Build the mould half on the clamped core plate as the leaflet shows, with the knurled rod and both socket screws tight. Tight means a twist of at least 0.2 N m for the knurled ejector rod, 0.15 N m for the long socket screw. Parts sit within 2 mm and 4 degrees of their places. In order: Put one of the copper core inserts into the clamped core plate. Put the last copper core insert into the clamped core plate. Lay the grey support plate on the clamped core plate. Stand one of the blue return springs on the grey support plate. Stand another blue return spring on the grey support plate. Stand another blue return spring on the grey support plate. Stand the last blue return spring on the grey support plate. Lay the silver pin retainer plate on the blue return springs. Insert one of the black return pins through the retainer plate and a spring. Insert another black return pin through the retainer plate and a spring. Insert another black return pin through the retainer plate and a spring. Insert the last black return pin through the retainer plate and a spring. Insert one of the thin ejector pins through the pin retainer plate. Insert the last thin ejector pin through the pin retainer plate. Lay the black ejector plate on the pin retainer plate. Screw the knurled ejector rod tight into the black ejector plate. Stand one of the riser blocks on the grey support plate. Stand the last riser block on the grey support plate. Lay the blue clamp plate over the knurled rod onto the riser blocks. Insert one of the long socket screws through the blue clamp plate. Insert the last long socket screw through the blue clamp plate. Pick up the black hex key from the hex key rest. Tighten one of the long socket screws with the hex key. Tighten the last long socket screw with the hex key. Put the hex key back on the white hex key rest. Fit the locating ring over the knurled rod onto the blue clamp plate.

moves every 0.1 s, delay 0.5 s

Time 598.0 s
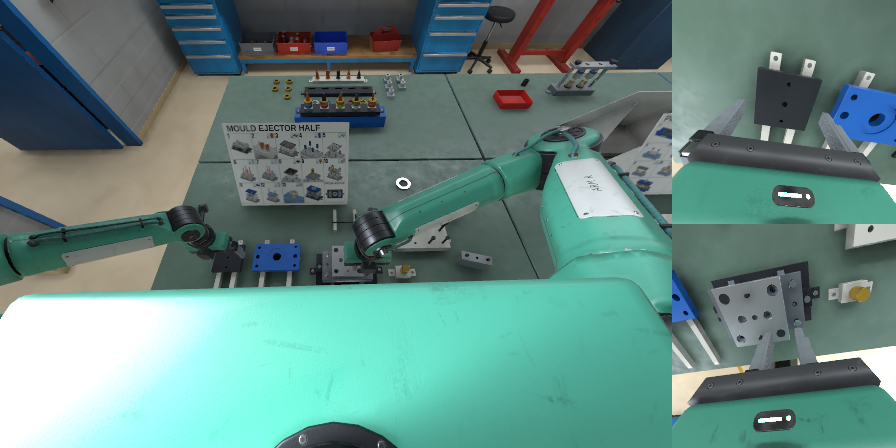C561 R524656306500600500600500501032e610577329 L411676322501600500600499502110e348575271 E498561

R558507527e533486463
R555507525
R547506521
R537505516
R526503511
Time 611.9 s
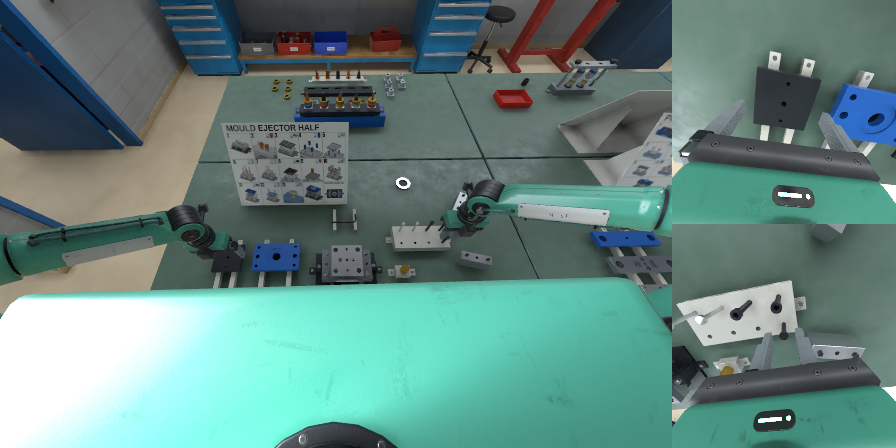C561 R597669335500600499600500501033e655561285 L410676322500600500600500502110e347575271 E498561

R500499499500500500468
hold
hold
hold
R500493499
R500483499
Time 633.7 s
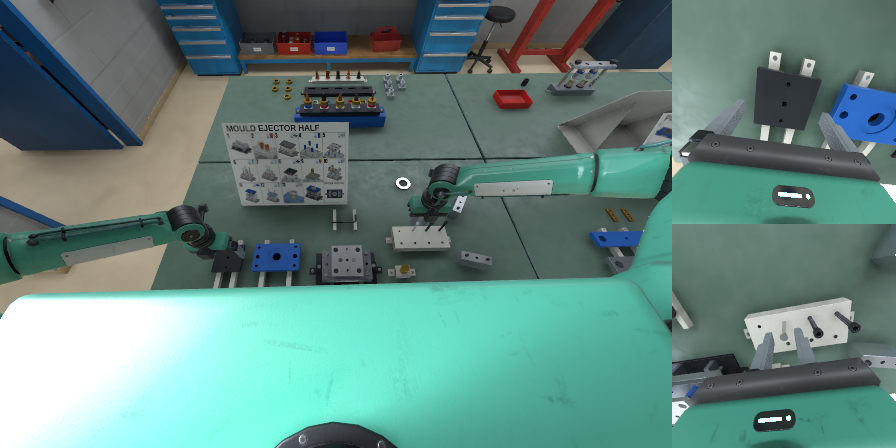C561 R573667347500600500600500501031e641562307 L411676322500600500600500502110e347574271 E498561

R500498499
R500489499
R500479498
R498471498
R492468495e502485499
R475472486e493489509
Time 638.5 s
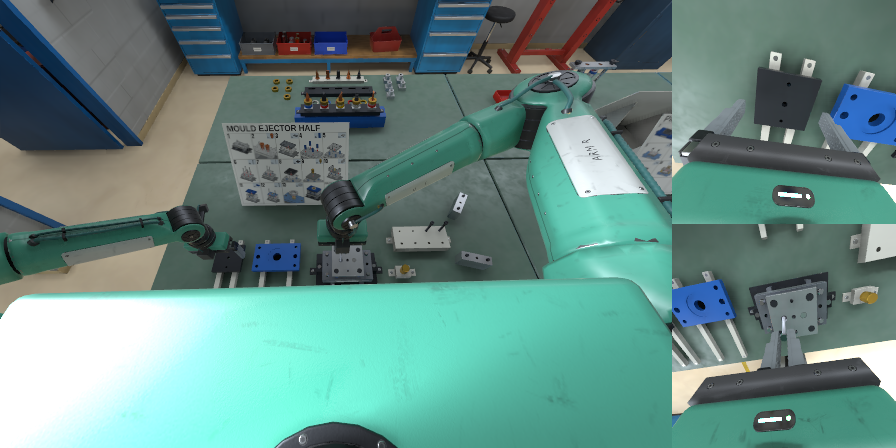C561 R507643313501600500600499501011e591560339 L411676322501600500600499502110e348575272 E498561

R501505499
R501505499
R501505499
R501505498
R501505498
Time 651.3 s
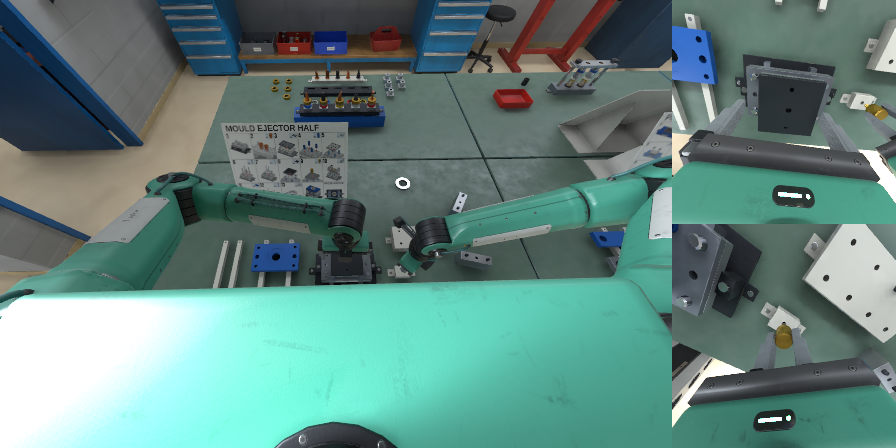C561 R558669310500600501571500571024e639571306 L508655313501600500600499491110e416601325 E498561

R442473500500481501500 L450501506500535500500
R448479500500483501500 L450501506500535500500
R456489499500486500500 L452501506500534501500
R472501499500491500500 L458501506500530501500
R489510500 L464501505500526500500
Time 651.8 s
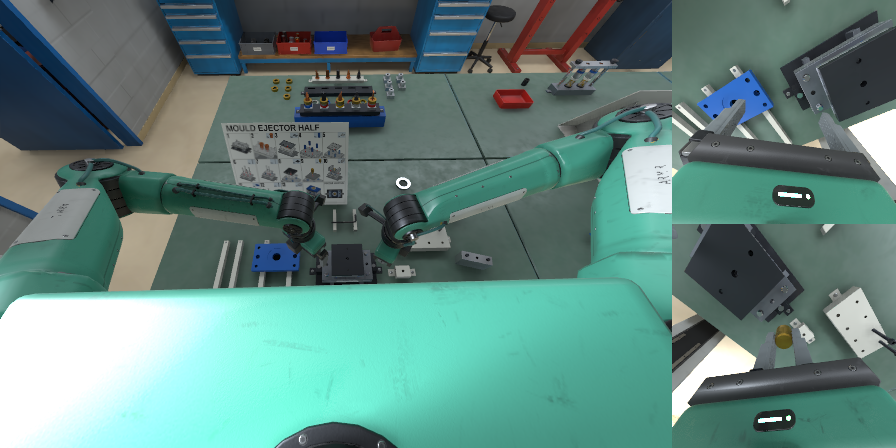C561 R534649311500600501549499587024e623563323 L481655318501600500573499432110e391586321 E498561

R500511500 L474501504500520500500
R502506499 L485500502500513501500
R502502499 L492499501501507501500e496493497
L495499500501504500500
L497499499500502500500
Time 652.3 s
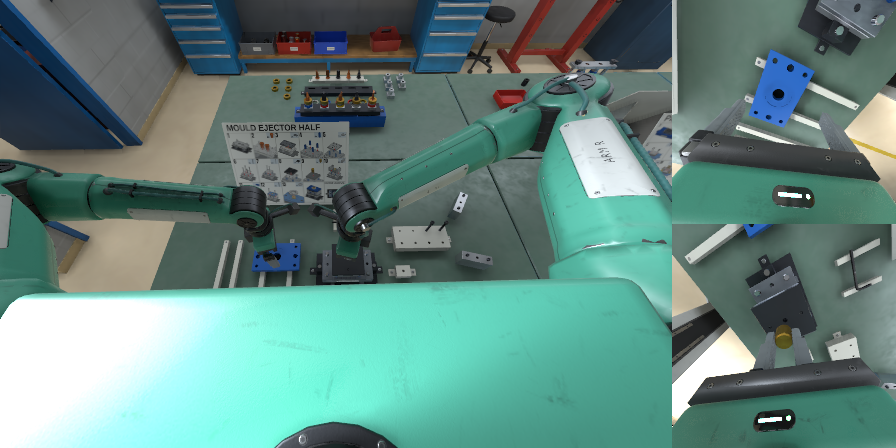C561 R512643312501600500526500597024e597560337 L455657322501600500520500402110e370574308 E498561

hold
hold
hold
hold
hold
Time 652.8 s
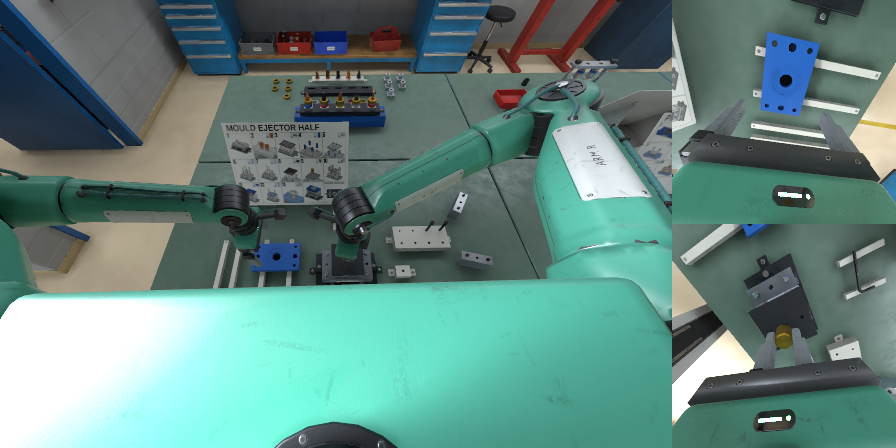C561 R512646312500600500526500597024e596562337 L447657324501600501501501400110e362569301 E498561

R502499499 L502499499
L503499500
R502499499
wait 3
R500500499
R500502499501500500500
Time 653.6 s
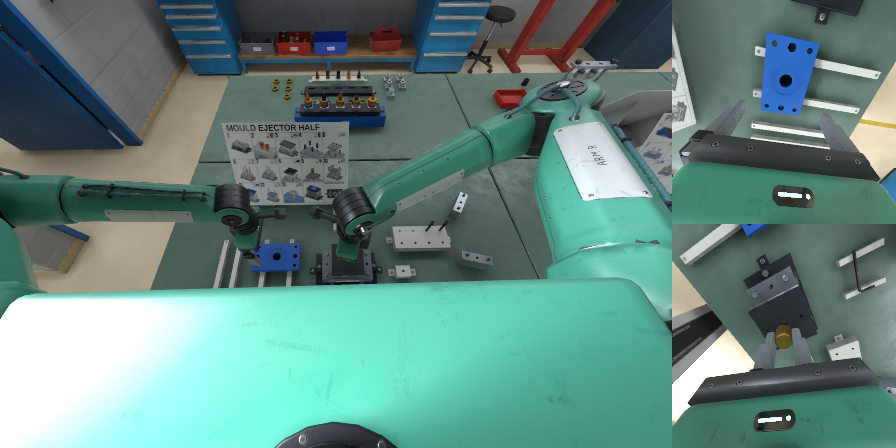C561 R512646312500600500526500597024e596562337 L448657324500600500501500400110e363569302 E498561

R499504499
R500505499
R501505499
R501505499
R501504499
R501504499
R501505499
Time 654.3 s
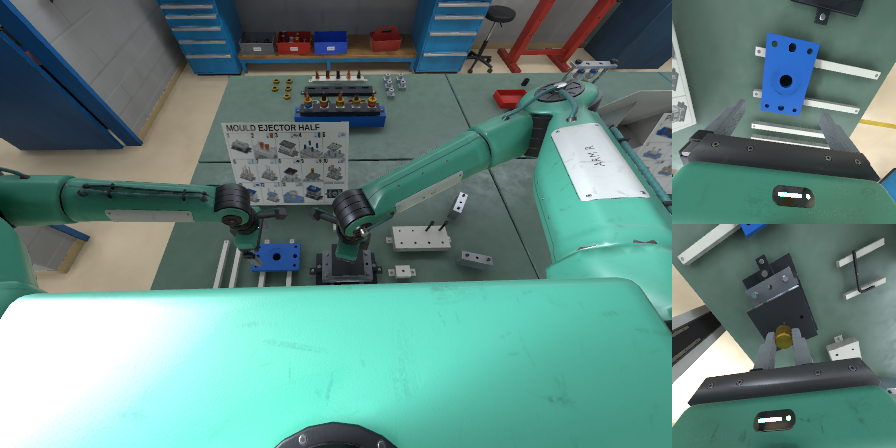C561 R512647312500600501526499597024e595563337 L448657324500600500501500400110e363569302 E498561

R500505499
R500504499
R501503499
hold
hold
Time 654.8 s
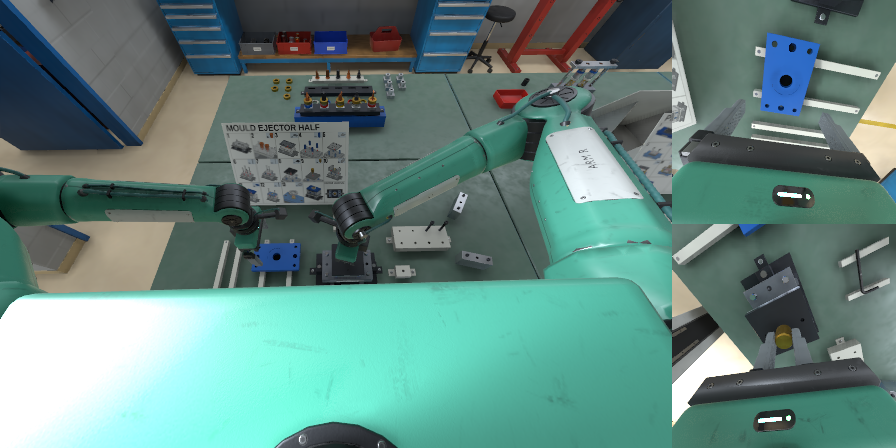C561 R512651312500600501526499597024e595565337 L448657324500600500501500400110e363569302 E498561

R501500499500523500500
R501500499500547500500
R501500499500556500500
R501500499500556500500
R501500499500556500500
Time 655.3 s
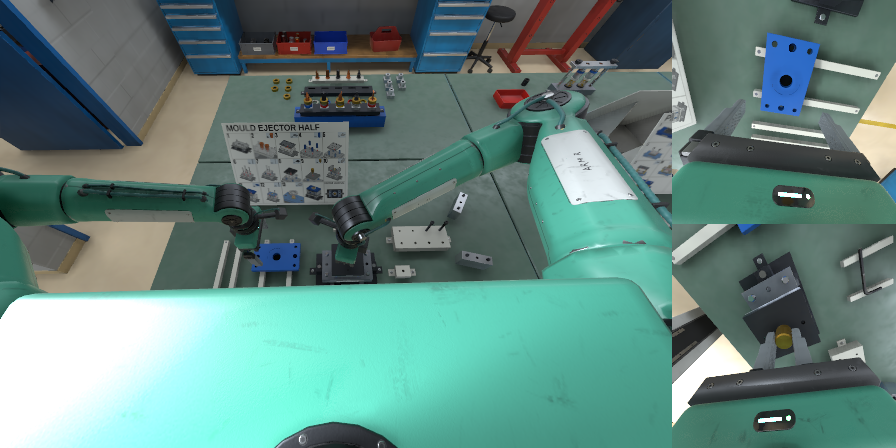C561 R512653312500600501526499597024e595566337 L448657324500600500501500400110e363569302 E498561

R500500499500556500500
R500500499500555500500
R500500499501555501500
R500500499501556501500
R500500499500556501500e505520489
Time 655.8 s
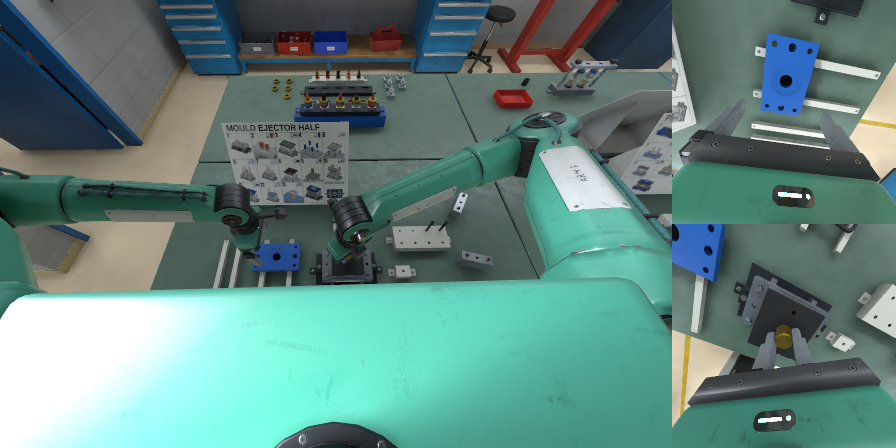C561 R512653312501600501586499551024e598575334 L448657324500600500501500400110e363569302 E498561

R500500499501556501500
R500500499501555501500
R500500499501555501500
R500500499501556501500
R500500499501556501500
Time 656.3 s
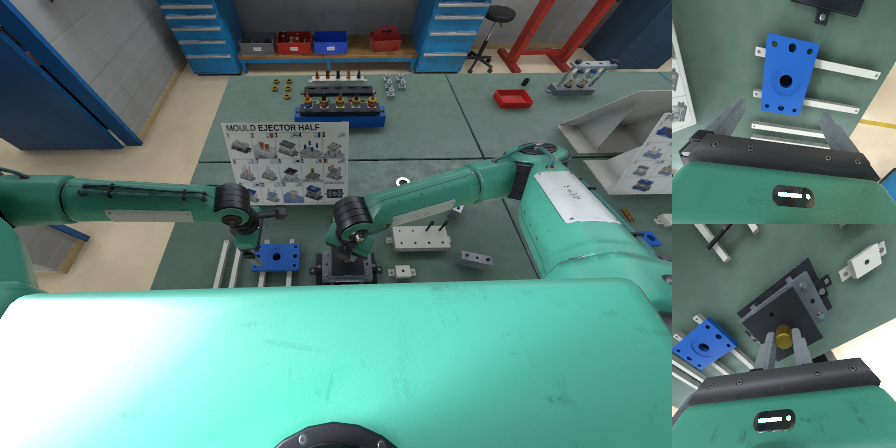C561 R512653312501600501587500450024e602588329 L448657324500600500501500400110e363569302 E498561

R500500499501556501500
R500500499501555500500
R500500499501556500500
R500500500501556500500e499520485
R500500500501555500500e499509493
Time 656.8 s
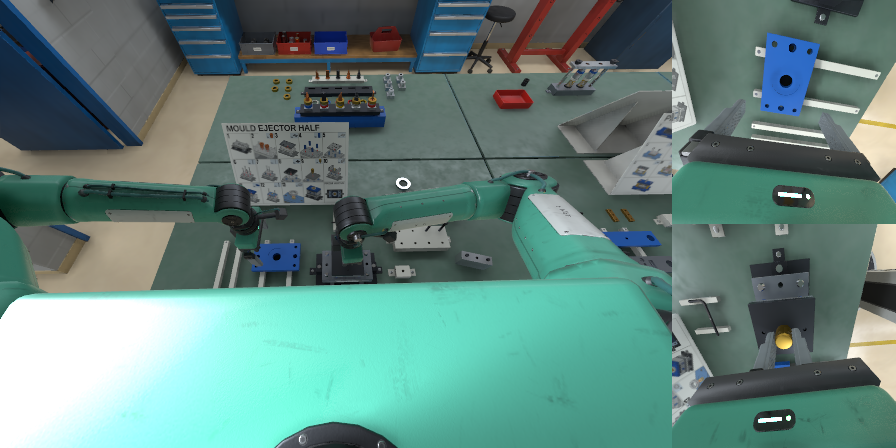C561 R512653312501600500499500400024e604600322 L448657324500600500501500400110e363569302 E498561

R500500500501555500500e500500501
R500500500501556500500e500499502 L501500499
R500500500501556500500e500501500
R500500499501552500500e500497502
R500500499501533500500e500494505
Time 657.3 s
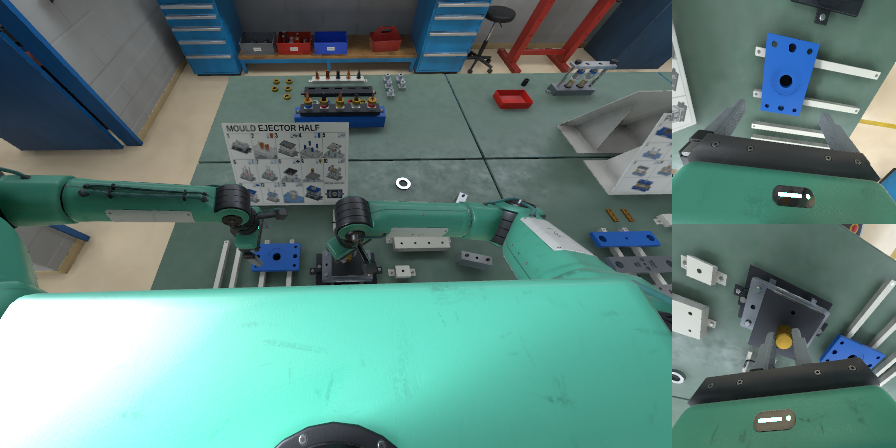C561 R512653312501600500412501453024e603613313 L448657324500600500501500400110e363569302 E498561

hold
hold
R501500499501500500500
hold
R501500499501500500510
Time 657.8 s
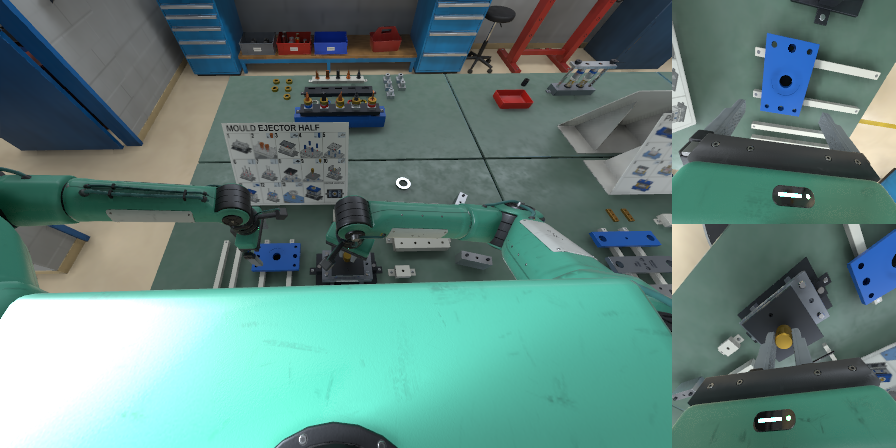C561 R512653312500600500414500552024e603613313 L448657324500600500501500400110e363569302 E498561

R500500500501500500509
hold
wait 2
R501500499
R501500498500496500500
R501500499500477500500
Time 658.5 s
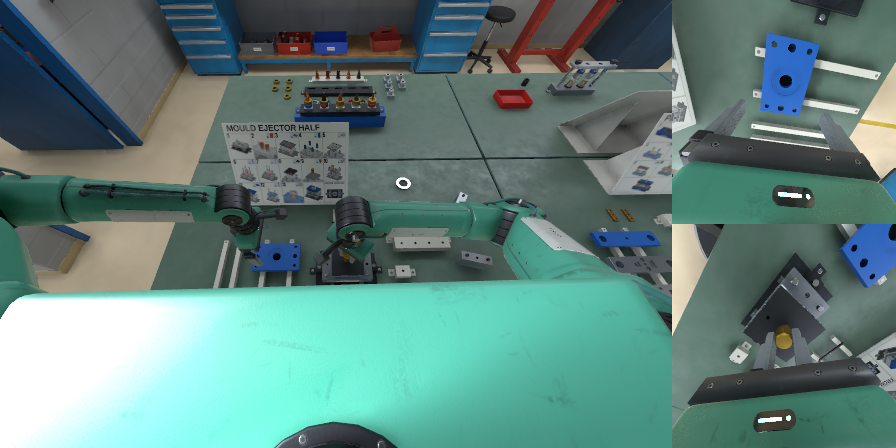C561 R512653312500600500420500560024e603612314 L448657324500600500501500400110e363569302 E498561

R501499499501457500500
R501499499500448500500
R500499499500446500500
R500499499500446500500e499475516
R501499499500447500500
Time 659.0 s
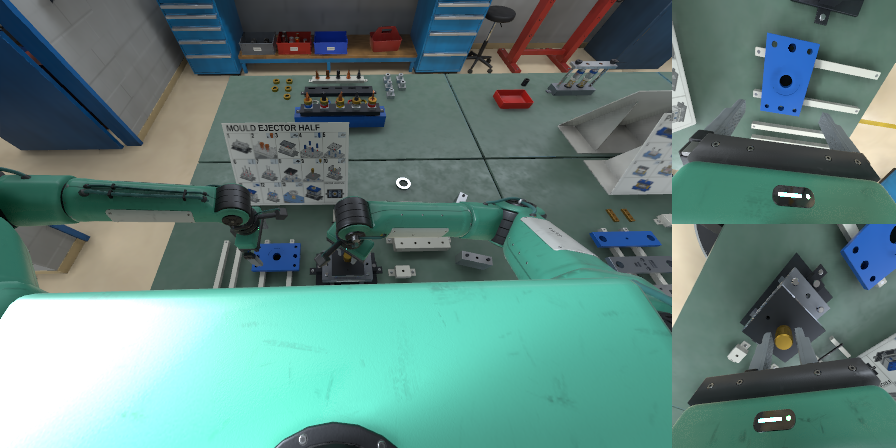C561 R512654312500600501416500555033e604612314 L448657324500600500501500400110e363569302 E498561

R501499499500447499500
R501499499500446500500
R501499499500447500500
R501499499500447500500e496476512
R501499499500446500500
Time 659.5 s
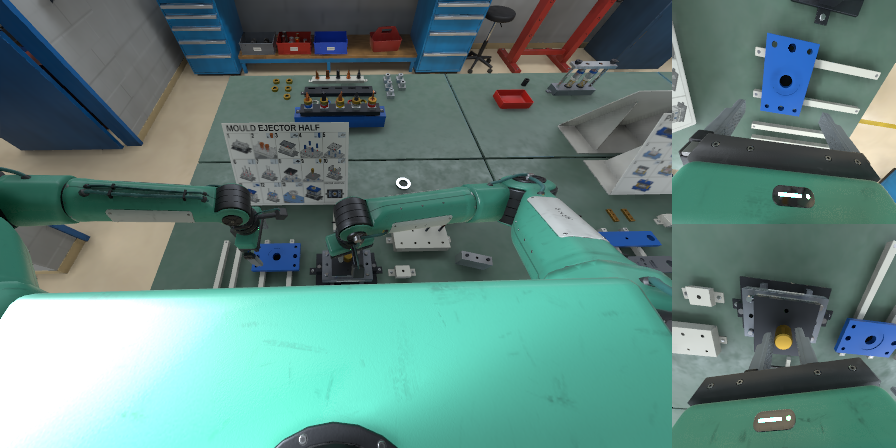C561 R512654312501600501408501460033e604600322 L448657324500600500501500400110e363569302 E498561

R501499499499447500500
R501499499499447499500
R501499499500446500500
R500499499500446500500e493477509
R500499499500446500500
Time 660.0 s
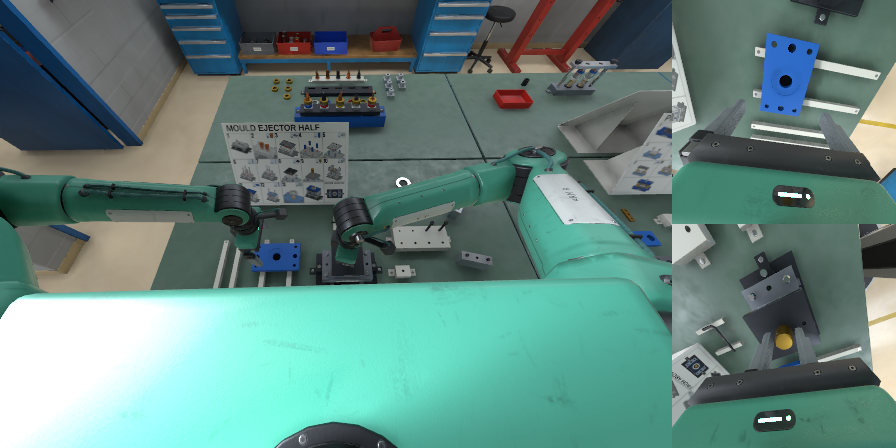C561 R512653312501600502486502401033e602588329 L448657324500600500501500400110e363569302 E498561

R500499499500447500500
R501500499500447500500
R501499499500447500500e491476507
R501499499500447499500
R501499498500447499500
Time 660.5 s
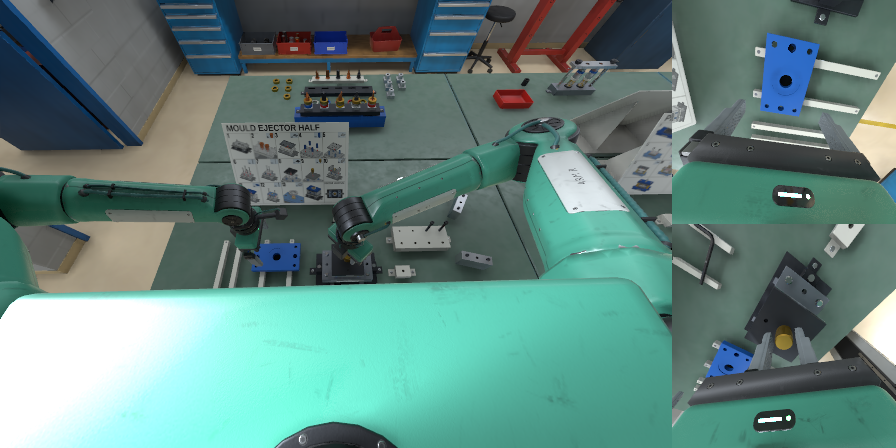C561 R512653312501600501577500436033e599576334 L448657324500600500501500400110e363569302 E498561

R501499498499446500500
R501499499499446500500
R501500499500447500500
R500500499500447500500
R501499499500450500500e487478503
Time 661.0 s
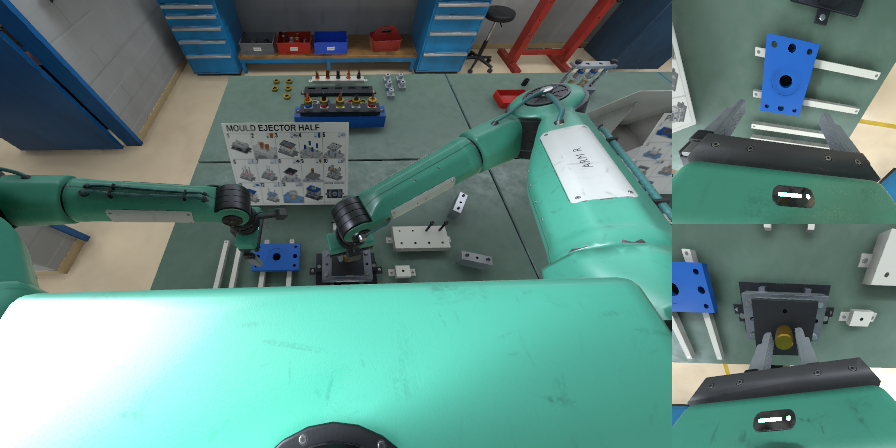C561 R512653312501600502595499532033e593564338 L448657324500600500501500400110e363569302 E498561

R501499499500469500500
hold
hold
hold
R501499499501500500479
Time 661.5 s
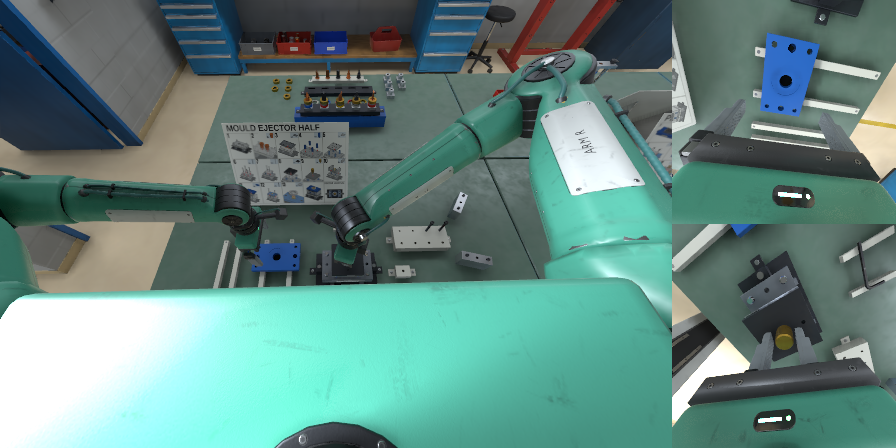C561 R512654312500600501523499597033e587554340 L448657324500600500501500400110e363569302 E498561

hold
R501499499500500500500
hold
R501499499500513500500
R501499499500536500500
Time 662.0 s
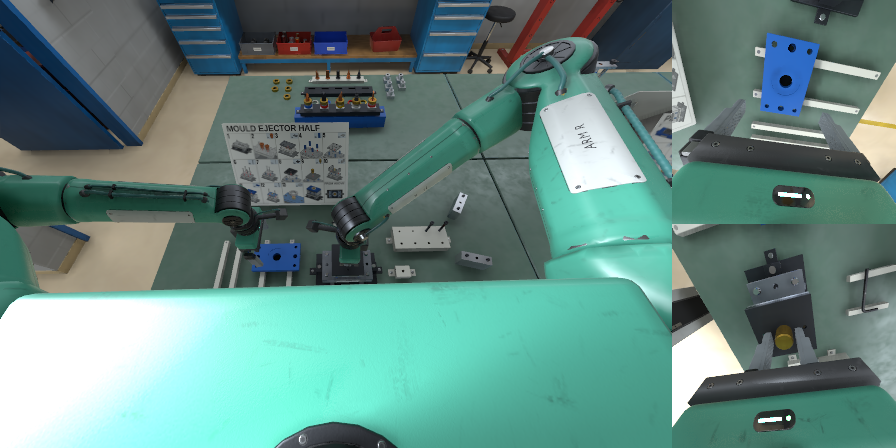C561 R512654312500600501505499600033e585551341 L448658324500600500501500400110e363570302 E498561

R501499499500552500500
R501499499500557500500
R501499499500558500500
R501499499500557500500
R501499499500557501500e511520494
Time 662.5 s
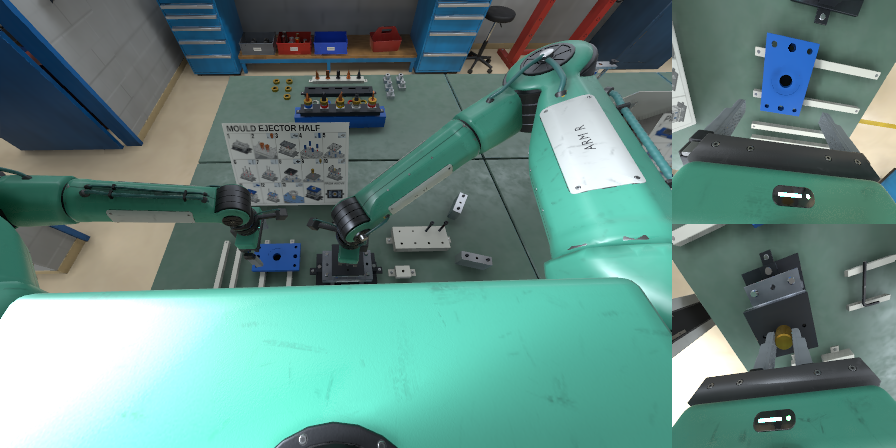C561 R512654312501600501520499598024e586551340 L448657324500600500501500400110e363570302 E498561

R501499499501557501500
R501499499501557500500
R501499499501557500500
R501499499501558501500
R501499499501558500500e508519493
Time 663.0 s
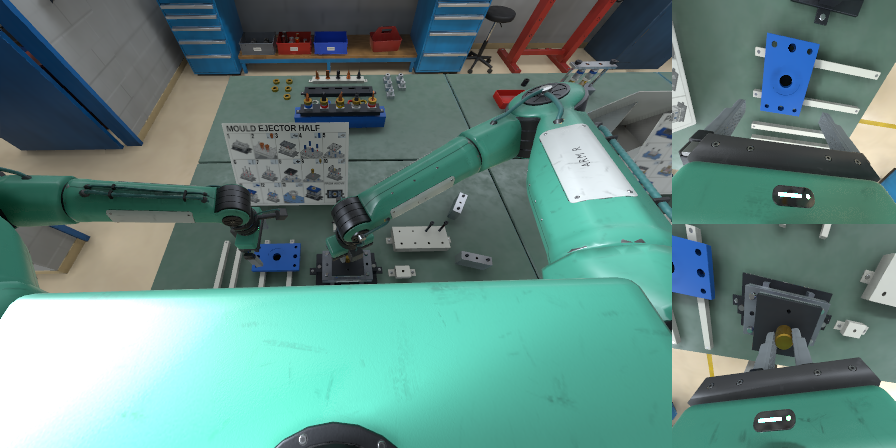C561 R512654312501600501596499529024e593564338 L448657324500600500501500400110e363569302 E498561

R500499499501557500500
R500499499501556500500
R500499499501557500500
R500499499501558500500
R500499499501558500500
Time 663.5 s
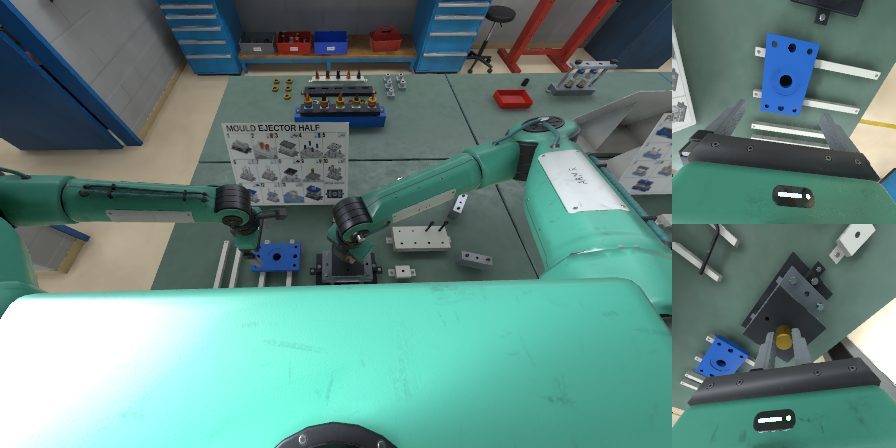C561 R512654312501600501569500428024e599576334 L448657324500600500501500400110e363569302 E498561

R500499499501557500500e504521489
R500499499501557500500
R500499499501557500500
R500499499501558500500
R500499499501557500500e501522487
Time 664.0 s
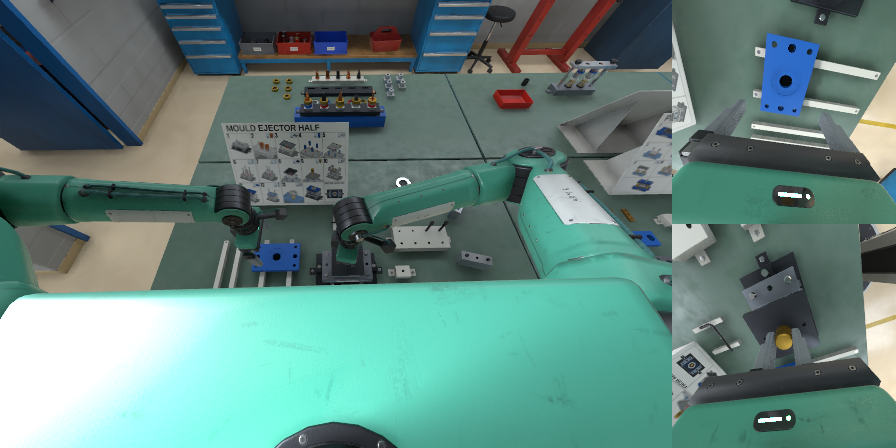C561 R512654312501600500469501405024e602588329 L448657324500600500501500400110e363569302 E498561

R500499499501557500500
R500499499501557500500
R500499499501544500500
R500499499501522500500
hold
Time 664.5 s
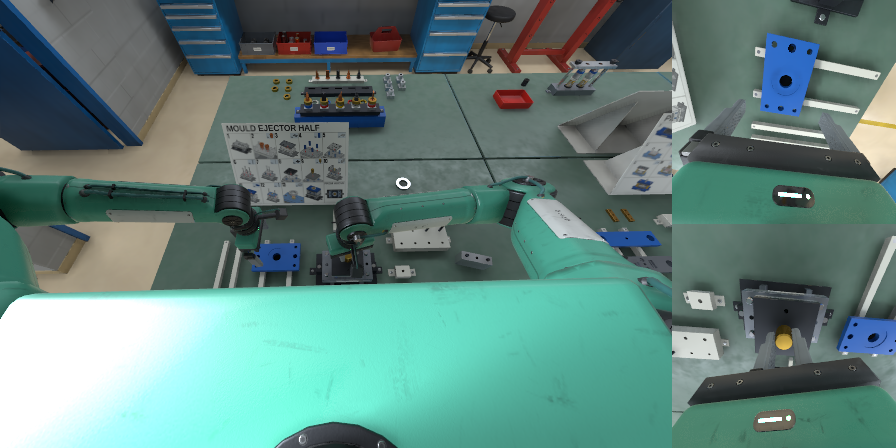C561 R512654312500600500401501483024e604601321 L448657324500600500501500400110e363569302 E498561

hold
R500499499501499500510
R500499499501499500509
hold
hold
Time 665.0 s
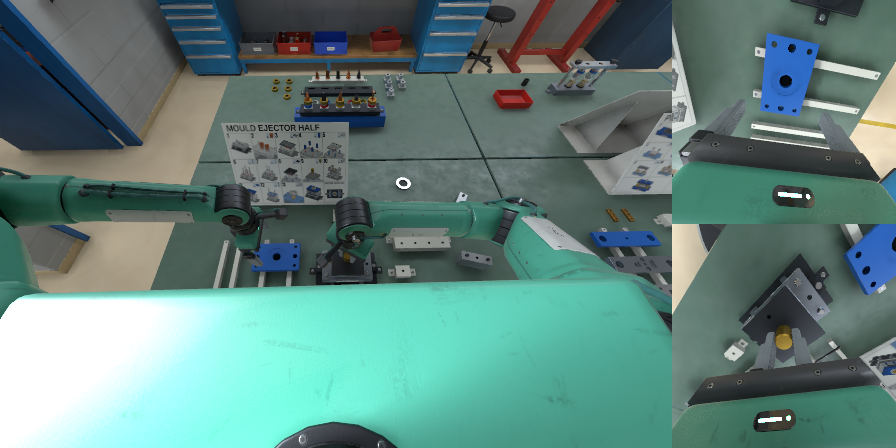C561 R512654312500600500416500554024e604611314 L448657324500600500501500400110e363569302 E498561

R501500499500497500500
R501500499500478500500
R501499499500457500500
R501499499500448499500e501474518
R501499499500447499500
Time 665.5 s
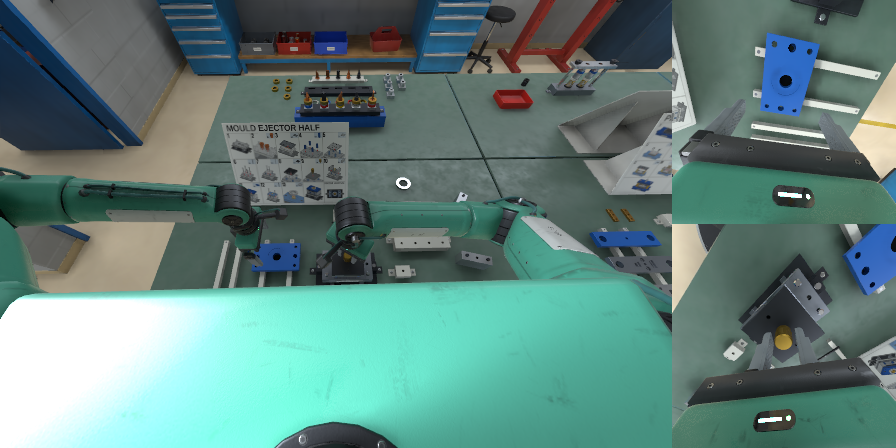C561 R512654312500600501415500553033e604611315 L448657324500600500501500400110e363569302 E498561

R501499499500446500500
R501499499500446500500
R501499499500447500500
R501499499500447500500
R501499499499447500500e497475513
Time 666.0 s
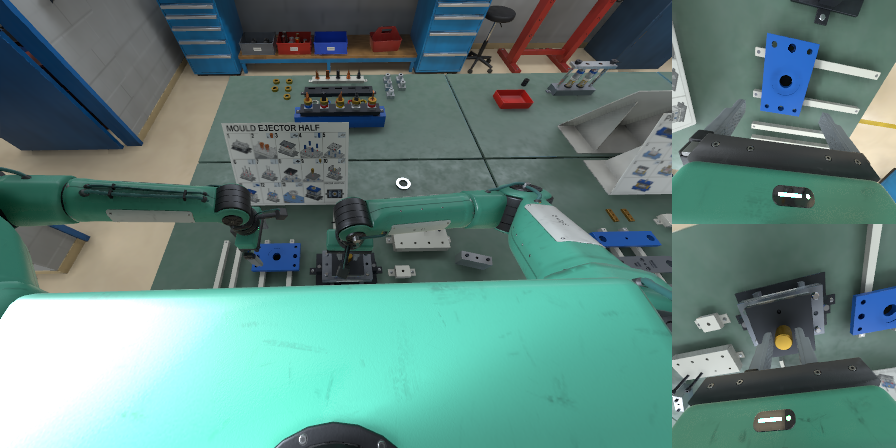C561 R512654312501600501402501483033e603602321 L448657324500600500501500400110e363569302 E498561

R501499499499446500500
R500499499500446500500
R500499499500447500500
R501499499500447500500
R501499499500447500500
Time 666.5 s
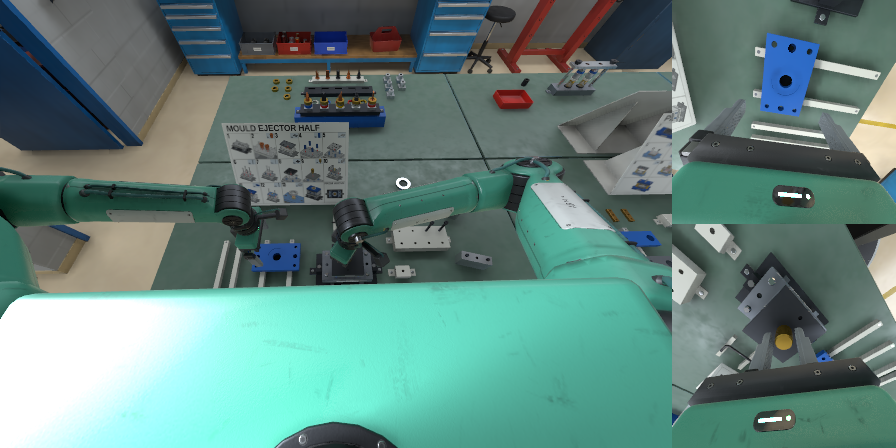C561 R512654312501600501454502411033e603593327 L448657324500600500501500400110e363569302 E498561

R501499499500447500500e492475509
R501499499500446499500
R500499499500447499500
R500499499499447500500
R501499499499447500500
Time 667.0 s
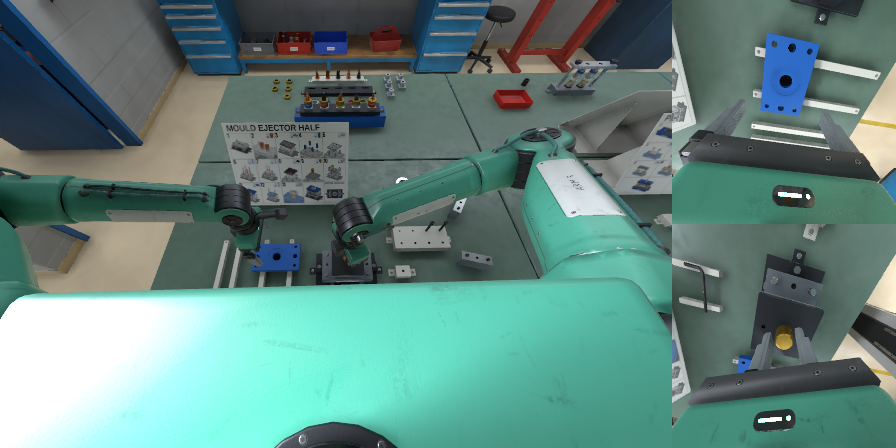C561 R512654312501600501552501414033e600580332 L448657324500600500501500400110e363569302 E498561

R501499499500447500500
R501499499500447500500
R501500499500446499500
R501500499500447499500e486478505
R501499499500447500500
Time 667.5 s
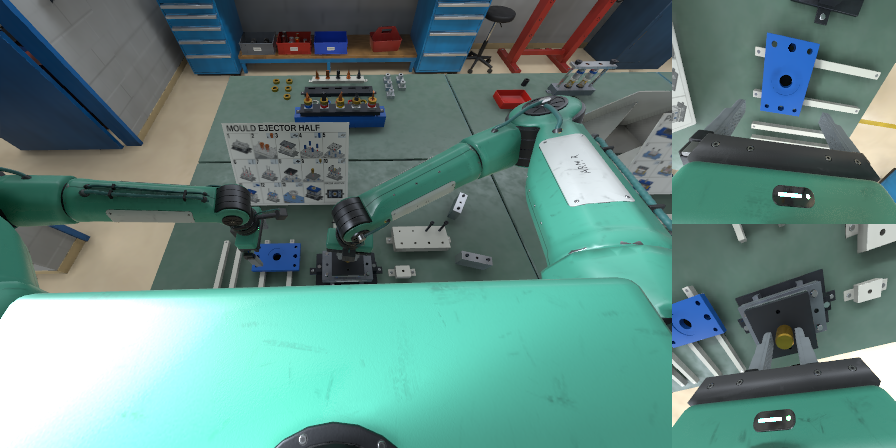C561 R512654312500600501600500499033e595568337 L448657324500600500501500400110e363569302 E498561

R500499498500447500500
R501499498500451500500
R501499499500470500500
R501499499500489500500
hold
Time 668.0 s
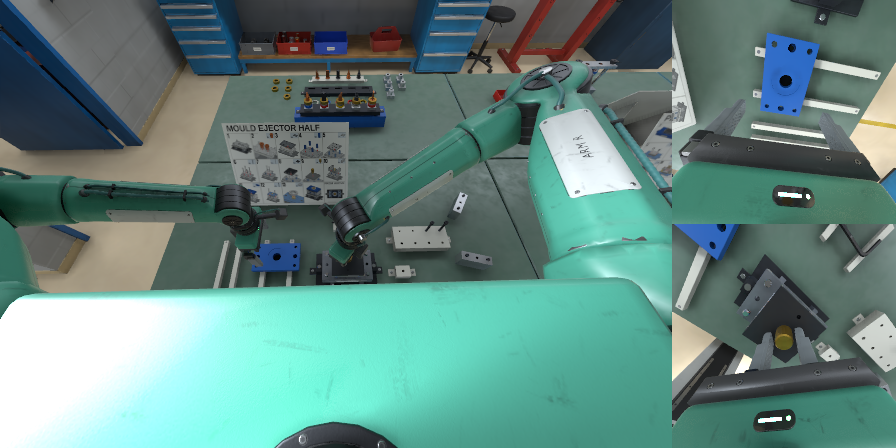C561 R512654312501600501553499585033e589557340 L448657324500600500501500400110e363569302 E498561

hold
R501499499500501500479
hold
hold
hold
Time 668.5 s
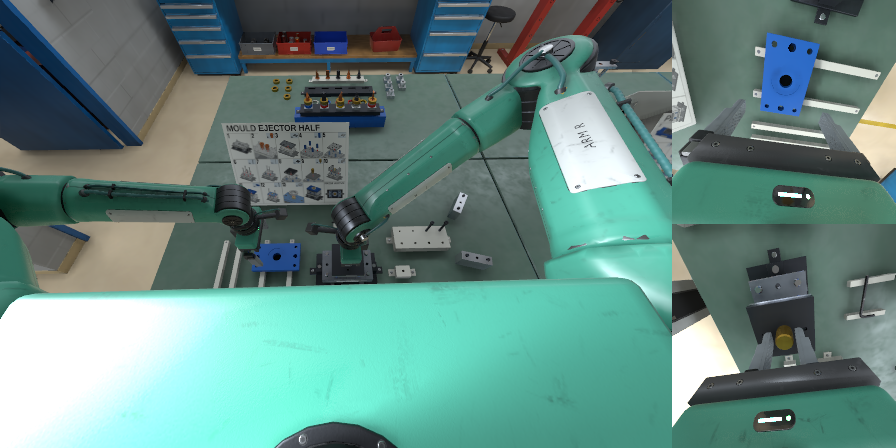C561 R512654312500600501498499600033e585550341 L448657324500600500501500400110e363569302 E498561

R501500499500503500500
R501500499500522500500
R501500499500543500500e510515498
R501500499500552500500
R501500499500553500500
R501500499500554500500
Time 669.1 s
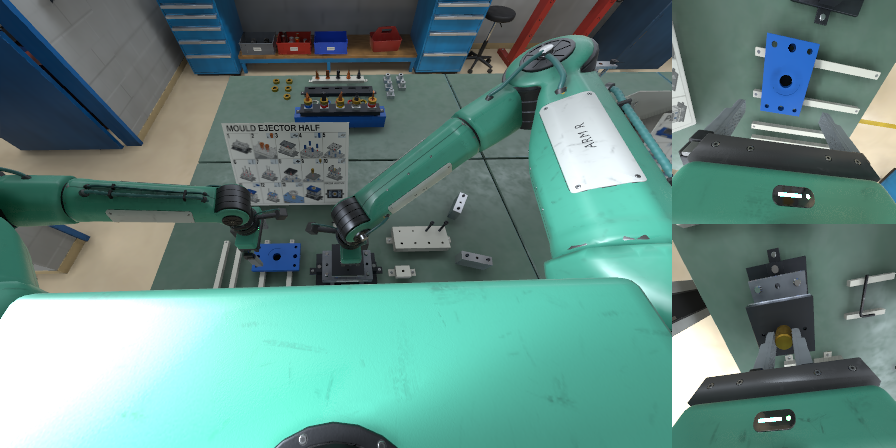C561 R512654312501600501499499600024e585550341 L448657324500600500501500400110e363569302 E498561

R501500499500553500500
R501500499501554500500
R501500499501554500500e510519495
R501500499501553500500
R500500499501553500500
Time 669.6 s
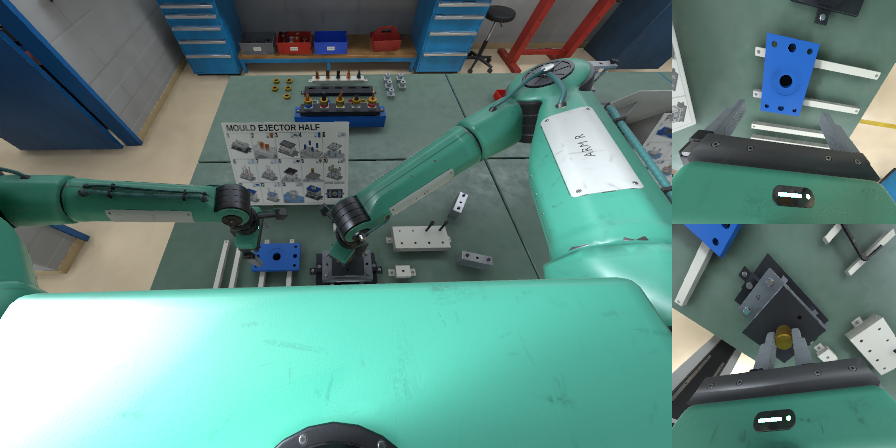C561 R512654312501600501566499575024e590557339 L448657324500600500501500400110e363569302 E498561

R500500499501554500500
R500500499501554500500
R500500499501553500500e507519493
R500500499501553500500
R500500499501553500500
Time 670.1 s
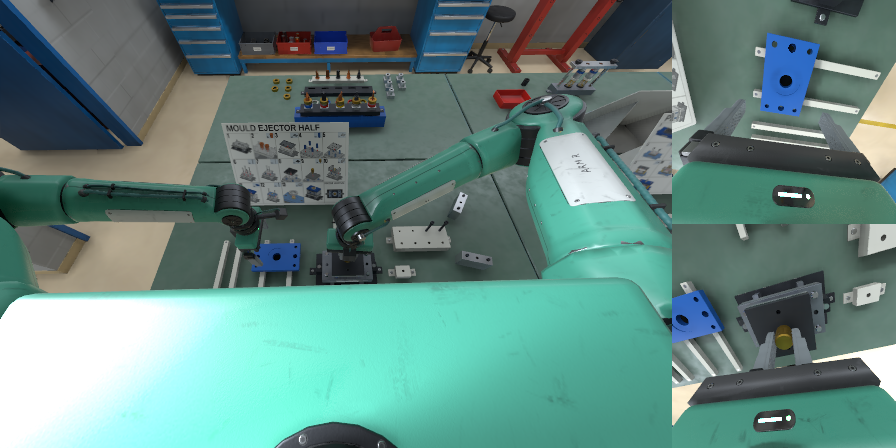C561 R512654312501600501599499483024e596569336 L448657324500600500501500400110e363569302 E498561

R500500499501553500500
R500500499501554500500
R500500499501554500500e505520490
R500500499501554500500
R500500499501553500500
